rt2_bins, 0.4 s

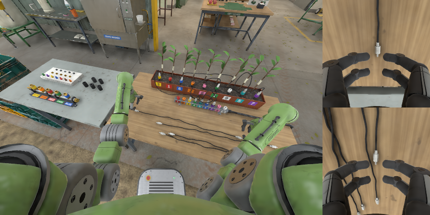R 356 -533 867, 0 0 -100, 96 -29 0, 24, tips 19 -20 131, 18 20 131, -18 21 131, -18 -20 130. L 580 203 866, 0 0 -100, -95 30 0, 24, tips 18 20 131, 18 -20 131, -18 -20 130, -18 21 130. Base. Head 0 55. Camera 106 -2 1520, 57 0 -82, 0 -100 0

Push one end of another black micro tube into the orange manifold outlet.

0 129 132 123 127 128 126 206 128 128 128 128 128 128 128 128 128 128 128 128 128 127 126 128 128 128 206 128 128 128 128 128 128 128 128 128 128 128 128 128 128 128 128 128
